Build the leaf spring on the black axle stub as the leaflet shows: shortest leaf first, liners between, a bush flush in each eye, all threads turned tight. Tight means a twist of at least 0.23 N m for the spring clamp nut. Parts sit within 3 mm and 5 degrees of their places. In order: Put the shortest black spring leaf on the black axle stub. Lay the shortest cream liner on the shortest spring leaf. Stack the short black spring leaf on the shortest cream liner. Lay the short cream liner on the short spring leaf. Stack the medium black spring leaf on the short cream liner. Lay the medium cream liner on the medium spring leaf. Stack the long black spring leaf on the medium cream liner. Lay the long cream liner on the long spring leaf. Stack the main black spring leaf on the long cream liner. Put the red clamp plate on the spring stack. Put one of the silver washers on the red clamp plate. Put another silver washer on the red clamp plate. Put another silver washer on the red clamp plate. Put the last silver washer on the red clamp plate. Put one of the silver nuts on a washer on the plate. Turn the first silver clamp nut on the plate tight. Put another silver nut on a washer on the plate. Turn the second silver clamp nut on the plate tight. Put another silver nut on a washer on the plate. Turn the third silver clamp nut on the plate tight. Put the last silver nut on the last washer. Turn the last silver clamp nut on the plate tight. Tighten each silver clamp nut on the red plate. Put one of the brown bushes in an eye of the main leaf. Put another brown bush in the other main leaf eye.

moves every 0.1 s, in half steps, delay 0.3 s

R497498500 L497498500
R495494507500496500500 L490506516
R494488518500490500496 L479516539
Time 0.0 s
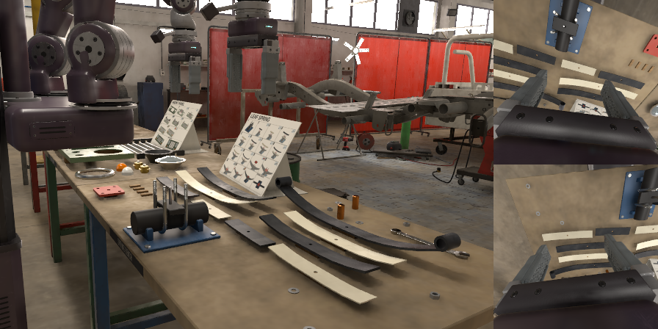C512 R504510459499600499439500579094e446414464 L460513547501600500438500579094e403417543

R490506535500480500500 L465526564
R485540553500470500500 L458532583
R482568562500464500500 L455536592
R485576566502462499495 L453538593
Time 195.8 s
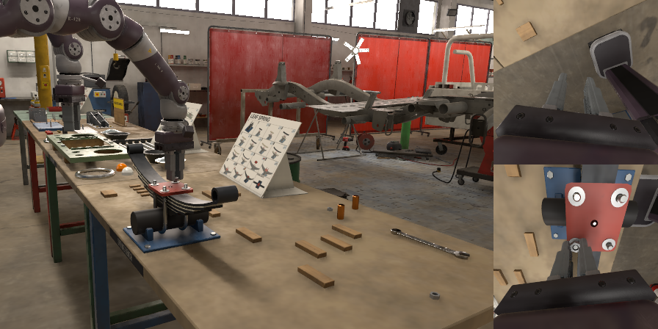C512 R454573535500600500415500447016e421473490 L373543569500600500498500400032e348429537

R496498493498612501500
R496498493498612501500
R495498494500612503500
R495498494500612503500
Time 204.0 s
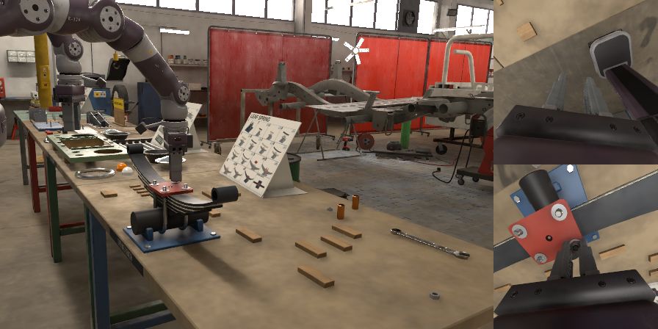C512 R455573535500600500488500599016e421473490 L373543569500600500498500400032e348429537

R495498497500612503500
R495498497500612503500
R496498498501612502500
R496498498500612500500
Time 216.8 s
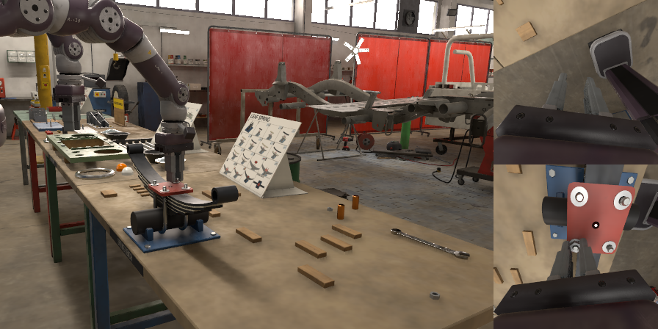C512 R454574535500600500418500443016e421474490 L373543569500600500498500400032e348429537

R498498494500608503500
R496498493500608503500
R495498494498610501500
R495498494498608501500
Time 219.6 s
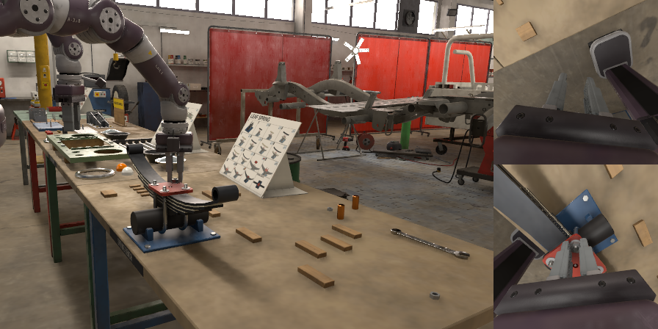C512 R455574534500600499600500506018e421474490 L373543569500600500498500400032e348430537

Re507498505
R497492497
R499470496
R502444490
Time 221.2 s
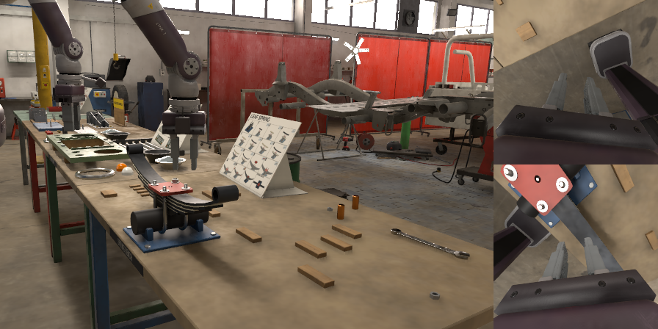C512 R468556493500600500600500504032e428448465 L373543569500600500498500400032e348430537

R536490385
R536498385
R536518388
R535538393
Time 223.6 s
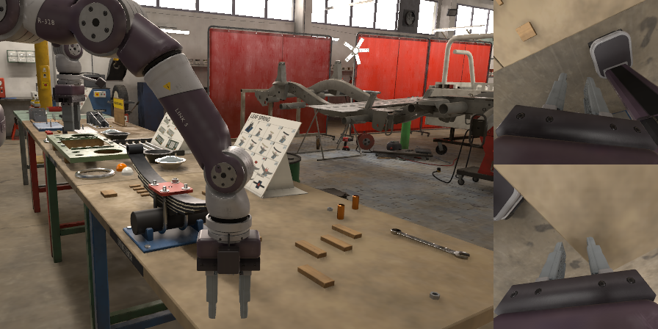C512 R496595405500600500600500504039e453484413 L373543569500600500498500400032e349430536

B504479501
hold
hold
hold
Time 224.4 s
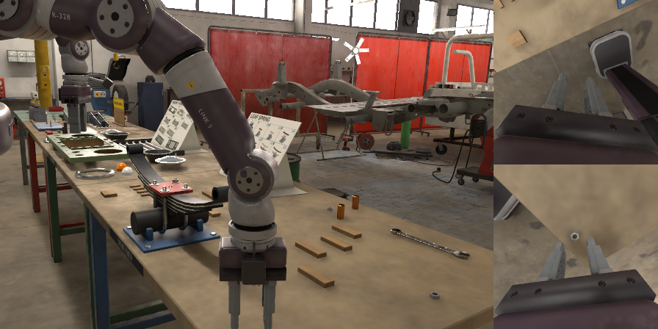C512 R504594397500600499600500505039e461484405 L380543561500600500498500400032e357430527

hold
hold
hold
hold
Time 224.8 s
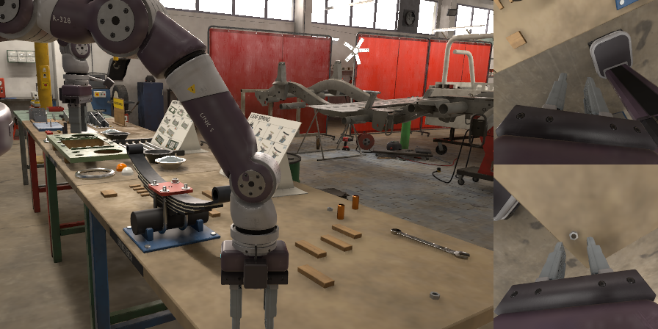C512 R506596395500600500600500505039e462484405 L382543559499600501498501400032e357430527

hold
hold
hold
hold
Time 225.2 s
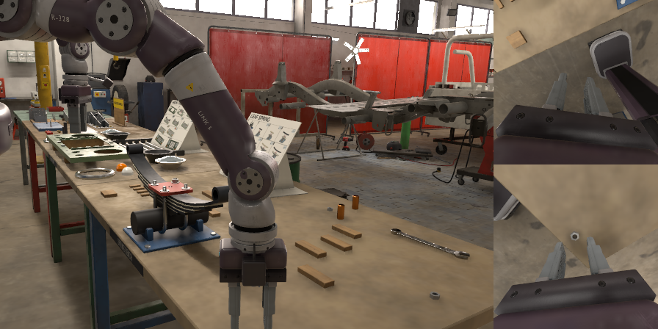C512 R505595396500600500600500505039e461484405 L381543559500600500498500400032e357430527

R496524501500498500496
R493550501500498500494
R493558501500498500500
R494548500502498499500
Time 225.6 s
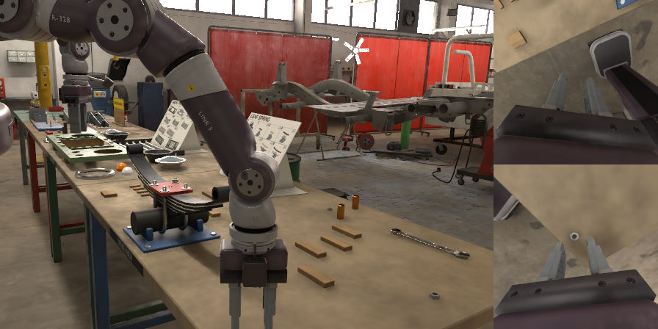C512 R505596396500600500600500505036e462486405 L381543559500600500498500400032e357430527

R497532500
R497518500
hold
hold
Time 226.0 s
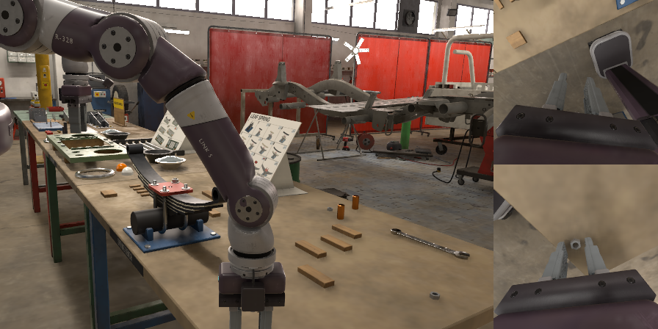C512 R504607396499600500600501506033e462495404 L382543559500600500498500400032e357430527

hold
R497498500
R497498500500500500467
hold
hold
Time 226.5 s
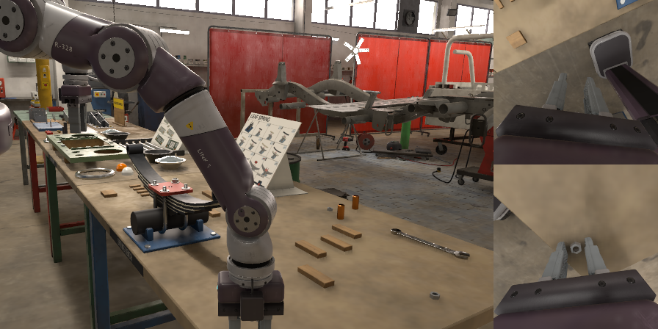C512 R504608396500600500600500506033e462496404 L381543559500600500498500400032e357430527

hold
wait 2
R497468503500498500500
R494440508500490500500
R485418526500466500500
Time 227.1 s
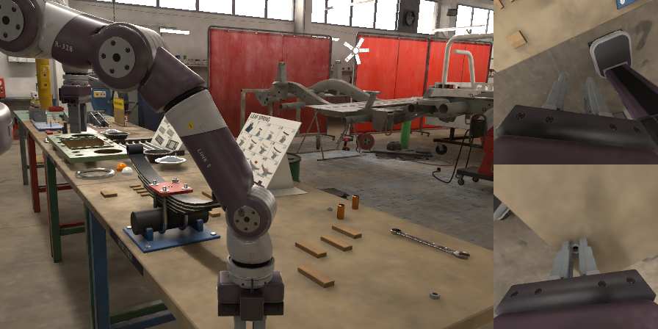C512 R504608396500600500600500506016e462496404 L381543559500600500498500400032e357430527

R474418546500442500500
R467426563500424500500
R464440568498416501500
R464446568500412503500
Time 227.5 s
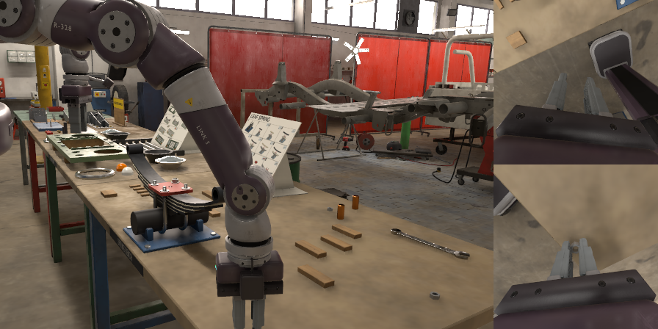C512 R503596399501600500597499522016e461480407 L382543559499600500498500400032e357430527

R464448568500410503500
R464448568501410502500
R465448570501412502500
R463448571501412502500
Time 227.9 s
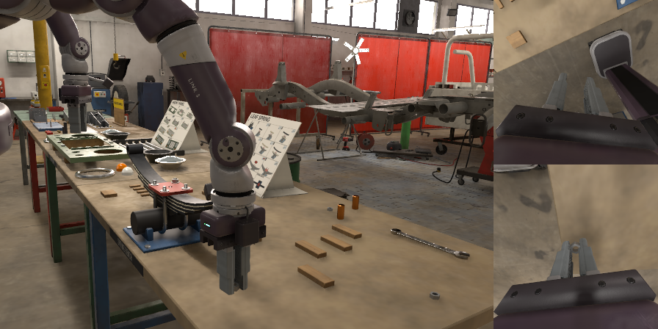C512 R496584413500600500568500573016e457466416 L381543559499600500498500400032e357430527

R462448569500412500500
R462448569500412500500
R464448568498410501500
R464448568500410503500
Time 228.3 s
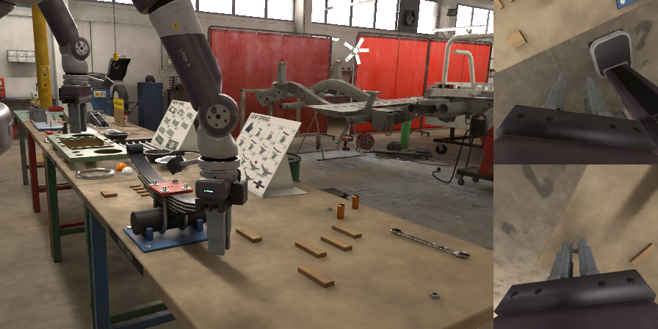C512 R490574427501600500512500599016e452455425 L381543559499600500498500400032e357430527

R464448568501410502500
R465450570501412502500
R465450570500412500500
R464450568500412500500
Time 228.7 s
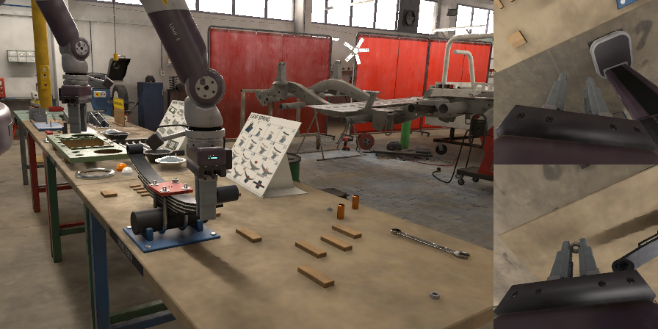C512 R483565439500600499458501591016e446448432 L381543559499600500498500400032e357430527

R464456568501412502500
R464478568501410502500
R464502568501410502500
R464514568500412500500
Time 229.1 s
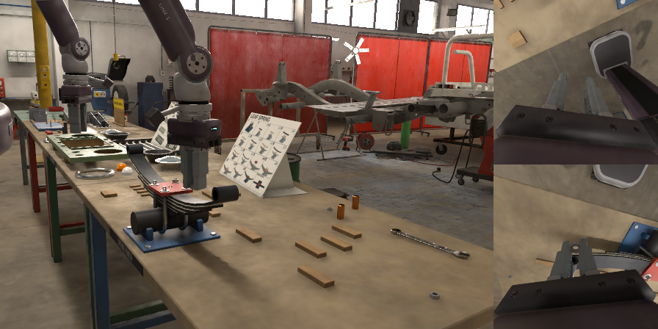C512 R476554455501600500409501542016e436439440 L381543559499600500498500400032e357430527

R465518570500412500500
R465518570502412499500
R465518567503412500500
R465516567503412500500
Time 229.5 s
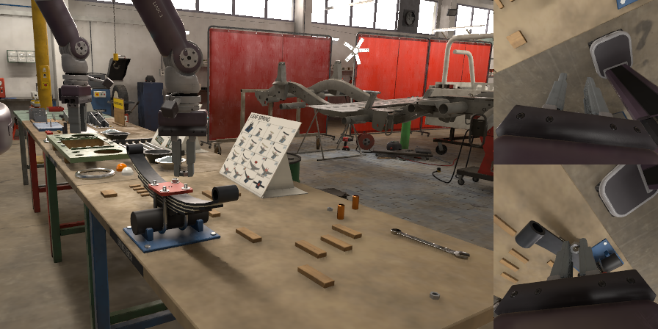C512 R469554469500600499402500480016e433440449 L381543559499600500498500400032e357430527

R465516567501412502500
R465516567502412499500
R464518568502412499500
R465518567502412499500
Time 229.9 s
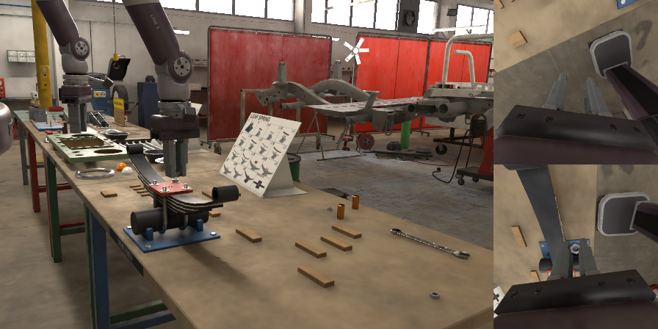C512 R462558483500600500433500426016e430444458 L381543559500600500498500400032e357430527

R465518567501412502500
R465516567501412502500
R467518566503416500500
R473522552503432500500
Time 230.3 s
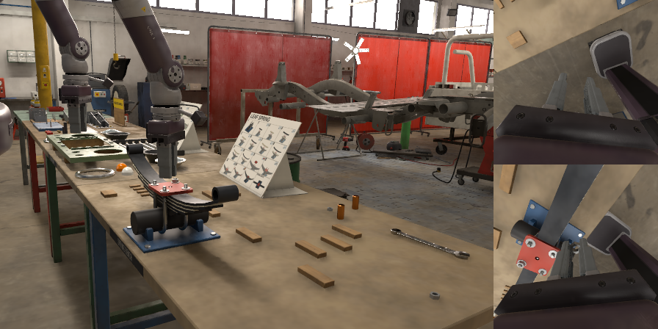C512 R456561495500600499481499402016e427448465 L381543559500600500498500400032e357430527

R480524535503450500500
R489516518502474499500
R494506505502490499500
R499500498
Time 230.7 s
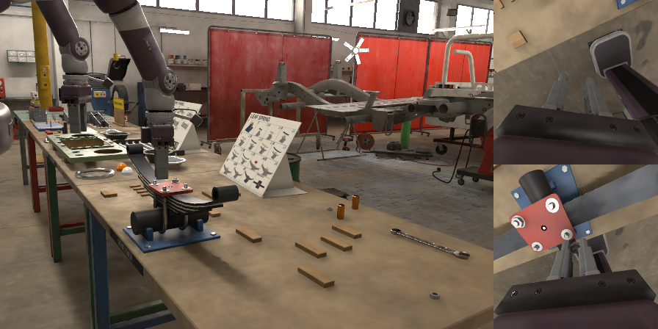C512 R450566509500600499542500409016e424455474 L381543560500600500498500400032e357430527

hold
R500498497
hold
R502500499
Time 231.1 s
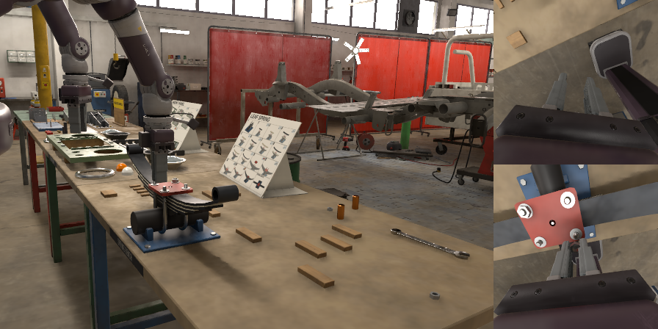C512 R449568511500600500549500413016e424456475 L381543559500600500498500400032e357430527

R508506501
R513510502498500501500
R511512501
R508508501
hold
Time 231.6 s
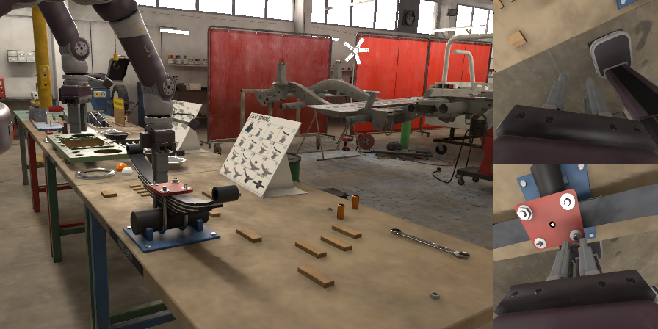C512 R450569511500600500549500413016e424457475 L381543560500600500498500400032e357430527

hold
hold
R499502498
R499508498
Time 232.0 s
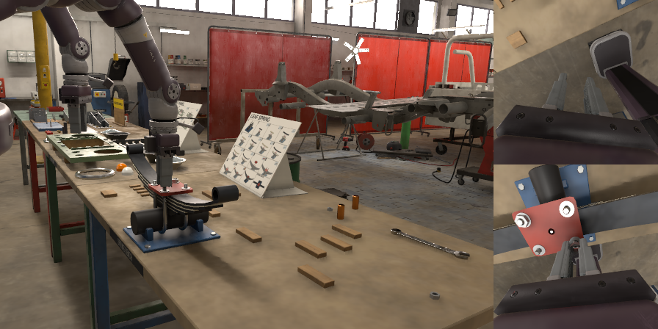C512 R452571512499600499549500413016e426459476 L381543560500600500498500400032e357430527

R499510498
R499510496
R499506496
hold
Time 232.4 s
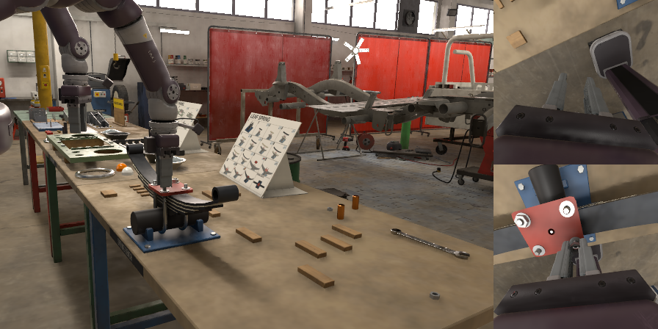C512 R451572512499600499549500413016e426460476 L381543560500600500498500400032e357430527

hold
hold
R500500497500546500500
R500500497500592500500
R500500497500612500500
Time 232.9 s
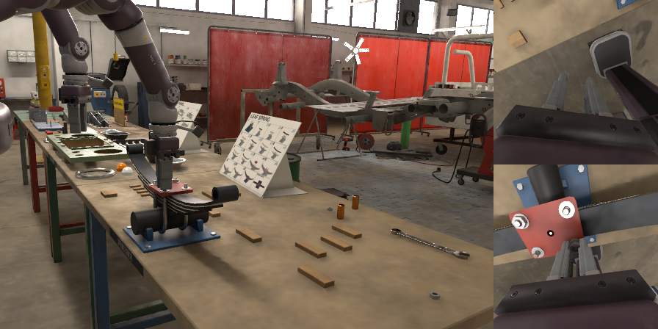C512 R451573512500600499549500413016e426461476 L381543560500600500498500400032e357430527

R500500497500614500500
R500500497500614500500
R500500497500614500500
R500500497500614500500
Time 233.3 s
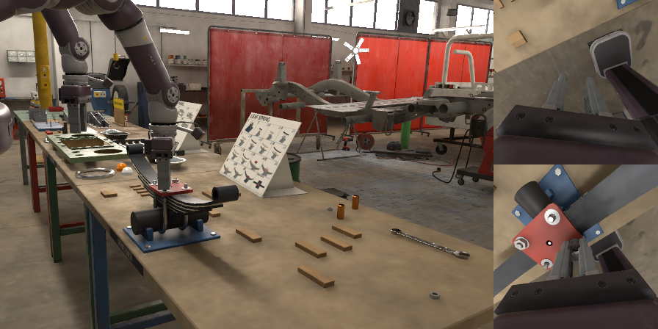C512 R451573512500600500489499401016e426461476 L381543560500600500498500400032e357430527

R500500497498612501500
R500500497498612501500
R500500497500614500500
R500500497500614500500
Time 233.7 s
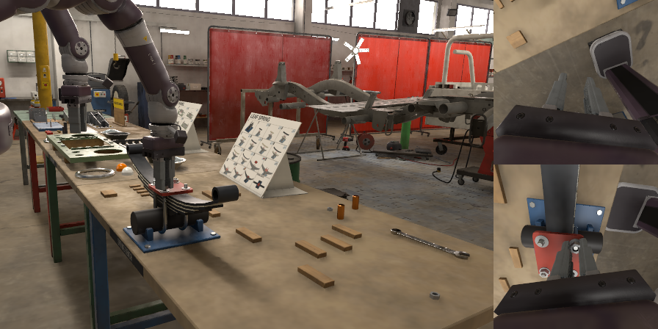C512 R451573512500600500426500433016e426461476 L381543560500600500498500400032e357430527

R500500497500614500500
R500500497500614500500
R500500497498614501500
R500500497498614501500
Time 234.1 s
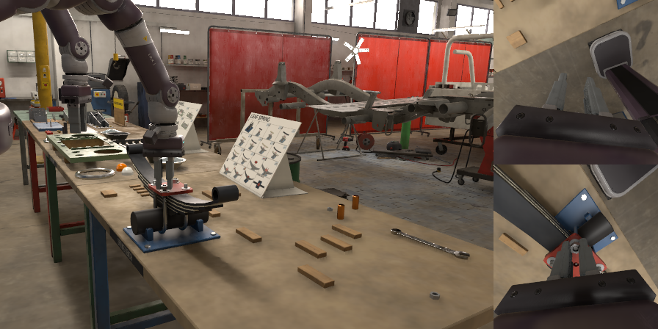C512 R452573512500600500402500518016e426461476 L381543560500600500498500400032e357430527

R500500497500612500500
R500500497500612500500
R500500497500614500500
R500500497500614500500
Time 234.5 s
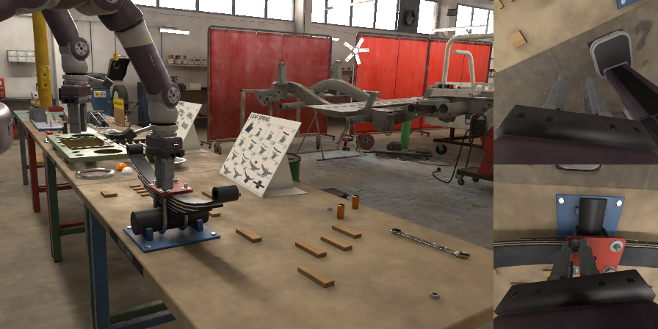C512 R452573512500600499446500584016e426461476 L381543560500600500498500400032e357430527

R500500497500614500500
R500500497500614500500
R500500497500614500500
R500500497500616500500
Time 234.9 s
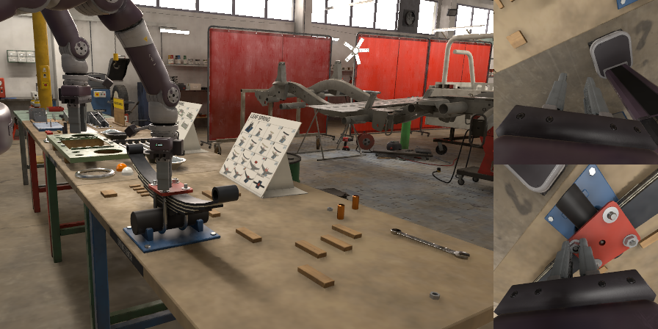C512 R452573512500600499524501597016e426461476 L381543559500600500498500400032e357430527

R500500497500614500500
R500500497498612501500
R500500497498606501500
R500498497500570500500
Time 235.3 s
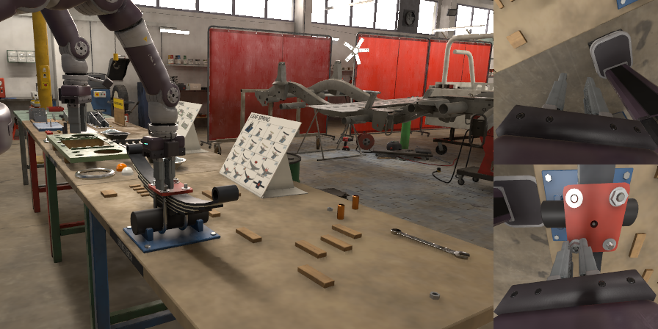C512 R452573512500600500588500548016e426461476 L381543560500600500498500400032e357430527

hold
hold
hold
R500498497500500500510
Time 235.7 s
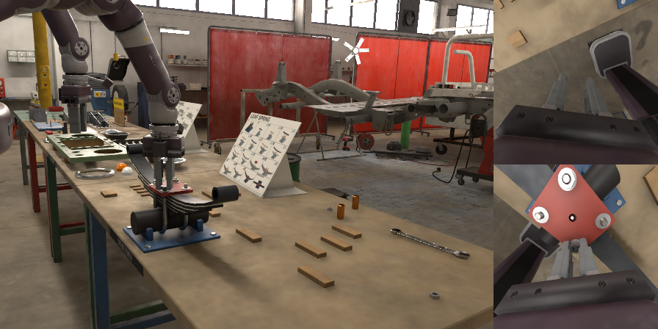C512 R452573512499600500599501490016e426461476 L381543560500600500498500400032e357430527

R500498497499500498508
hold
R499500496500500500500
R497500497501476502500
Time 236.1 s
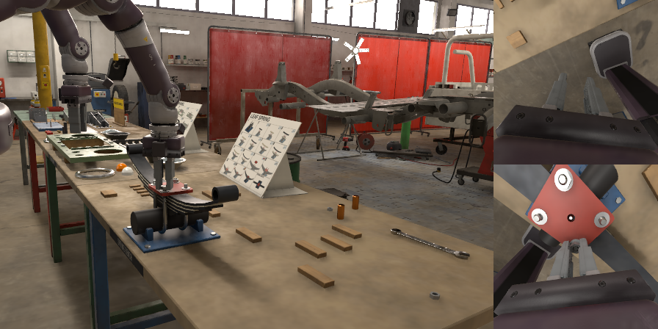C512 R452573512499600499599501489025e426461476 L381543560500600500498500400032e357430527

R499498498500434500500
R500498500500400500500
R499498498500390500500
R499498498501388502500
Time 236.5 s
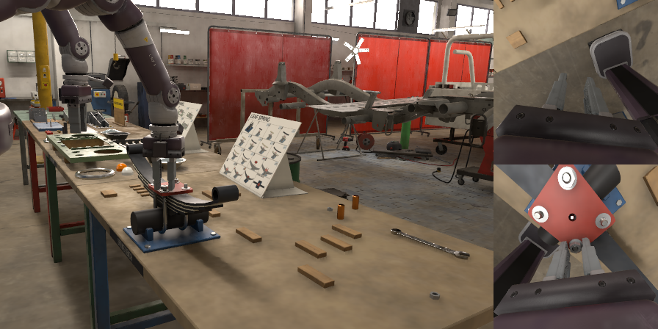C512 R452573511500600499599500510024e426461476 L381543559500600500498500400032e357430527

R500498497501388502500
R500498497501388502500
R499498496502388499500
R497496497502388499500
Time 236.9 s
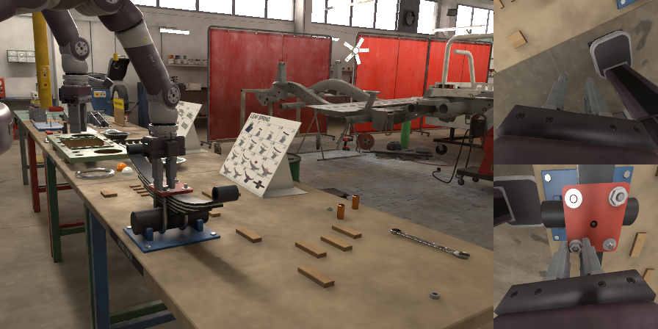C512 R452573512499600499562501579024e426461476 L381543560500600500498500400032e357430527

R499498498500388500500
R499498498500388500500
R500498497500388500500
R500498497500388500500
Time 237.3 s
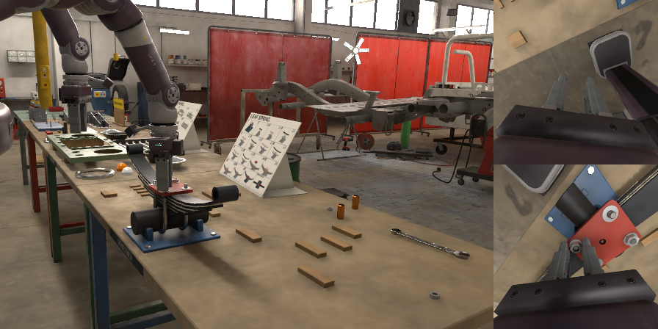C512 R452573512500600499486501599024e426461476 L381543559500600500498500400032e357430527

R500498497500388500500
R499498498500388500500
R499498498500388500500
R499498498500388500500
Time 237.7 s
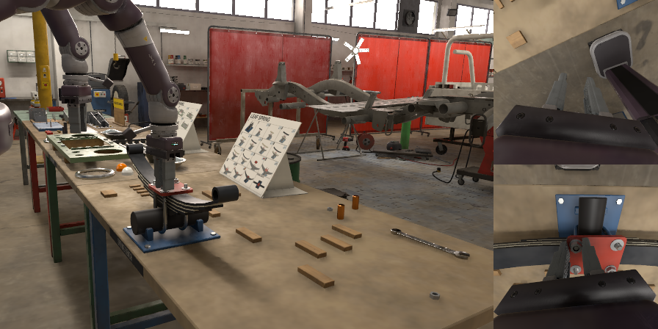C512 R452573512500600499419500558024e426461476 L381543560500600500498500400032e357430527

R499498496500388500500
R499498496500388500500
R500498497500388500500
R499498498500390500500
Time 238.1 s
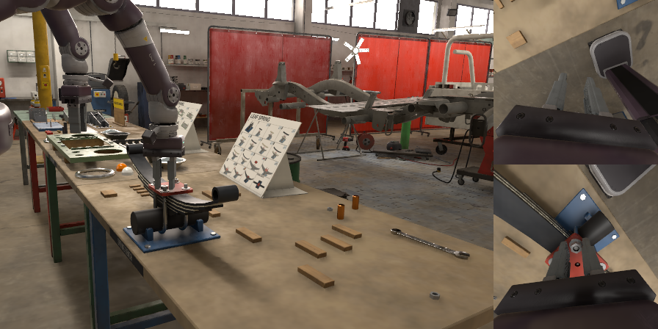C512 R452573512500600499402500482024e426461476 L381543560500600500498500400032e357430527

R499498498501388502500
R497498497501388502500
R500498497502388499500e504494505 Le500500500
R500498497502388499500
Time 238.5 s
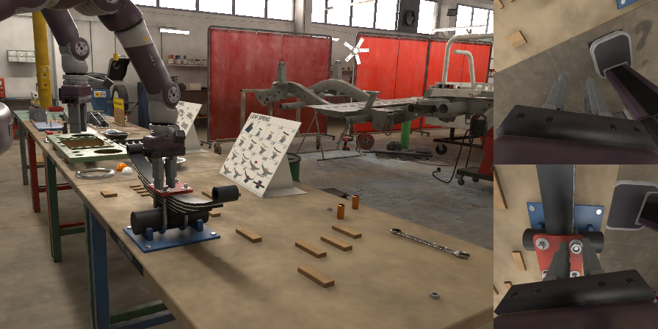C512 R452573512499600499445499417024e426461476 L381543560500600500498500400032e357430527

R499498498500388500500
R497498497500412500500
R500498497500456500500
R500498497500488500500
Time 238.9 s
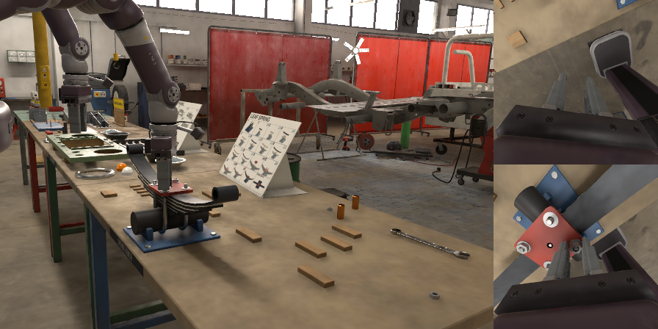C512 R452573512500600499522499402024e426460477 L381543559500600500498500400032e357430527

hold
R499498498503500500476
hold
R499498496500502500500
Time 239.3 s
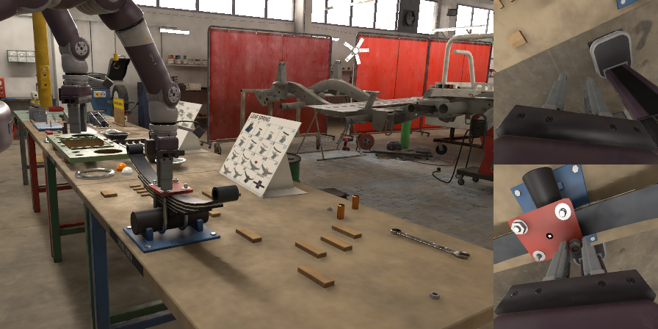C512 R452573512500600499541499409024e426460477 L381543559500600500498500400032e357430527

hold
R499498496500524500500
R499498496500566500500
R499498496500600500500
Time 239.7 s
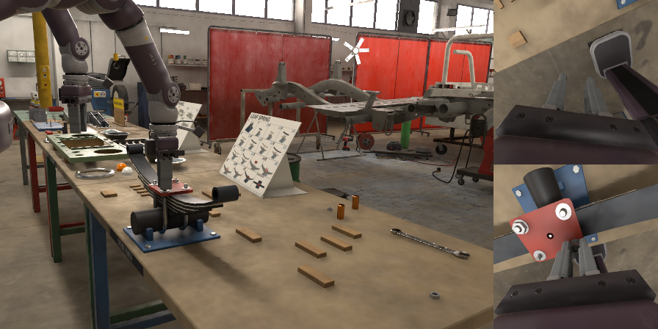C512 R452573512500600499541499409016e426460477 L381543560500600500498500400032e357430527

R499498496500610500500
R497498497500610500500
R499498498500612500500
R499498498500612500500
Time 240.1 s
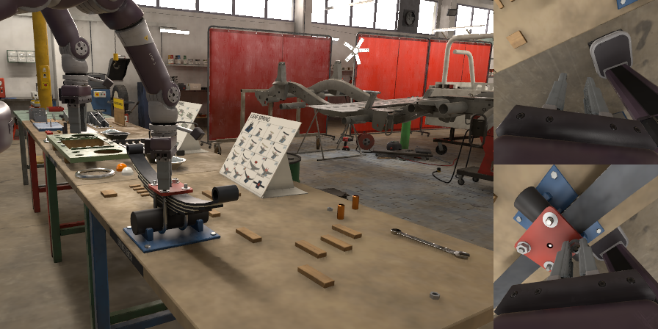C512 R452573512500600500482500402016e426460477 L381543560500600500498500400032e357430527

R499498498500612500500
R499498498498612501500
R499498498498612501500
R499498498500612500500
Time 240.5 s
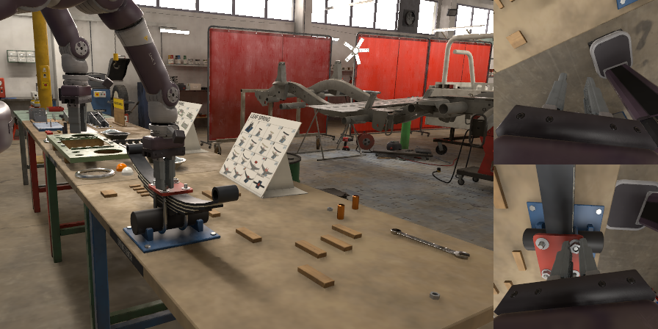C512 R452573511500600499416500445016e426460477 L381543559500600500498500400032e357430527

R500498497500612500500
R502498499500612500500
R502498499500612500500
R502498499500612500500
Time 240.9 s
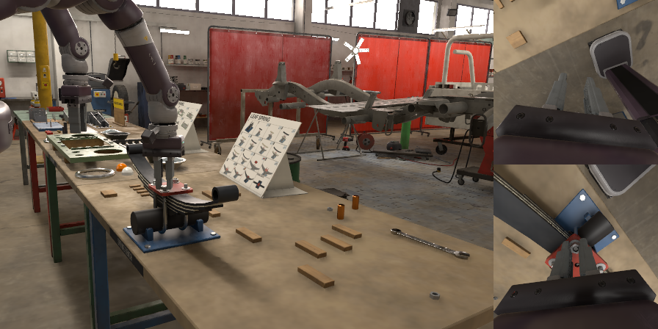C512 R451573511500600499402500522016e426460477 L381543559500600500498500400032e357430527

R502498499500614500500
R502498499500614500500
R502498499499612498500
R502498499499612498500
